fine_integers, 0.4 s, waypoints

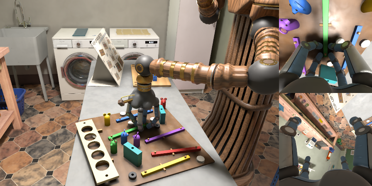R 774 -204 614, 57 3 -82, -1 100 3, 195, tips 0 -110 179, 109 0 179, 0 109 179, -109 0 179. L 667 301 29, 0 -1 -100, 89 -45 0, 34, tips 0 26 179, 27 0 179, 0 -28 179, -27 0 179. Base. Camera 897 1077 611, -23 -85 -46, -97 25 3
77382,-20376,61427,21,25330,415,19540,0,-10958,17893,10938,1,17899,1,10941,17898,-10942,2,17897,66723,30060,2931,26703,16437,-45,3421,0,2615,17887,2719,3,17895,-2,-2766,17899,-2747,4,17898,0,0,0

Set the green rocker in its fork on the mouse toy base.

77364,-20396,61430,25,25328,428,19540,0,-10955,17894,10935,1,17900,1,10935,17900,-10935,2,17900,66727,30053,2324,26692,16438,-22,1867,0,1799,17557,1608,-2,17414,-2,-1641,17411,-1627,4,17413,2,-17,1
